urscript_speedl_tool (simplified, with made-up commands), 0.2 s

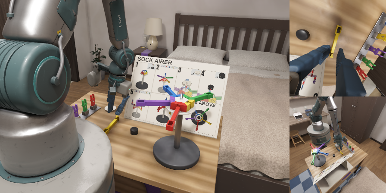R -135 460 800, -21 98 6, -91 -22 35, 23. Camera 543, 1 44 90, 100 -1 0

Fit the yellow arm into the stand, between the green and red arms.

speedl(in_tool([-0.002, -0.018, 0.100, 0.00, 0.00, 0.00]), a=5)
rq_move(190)
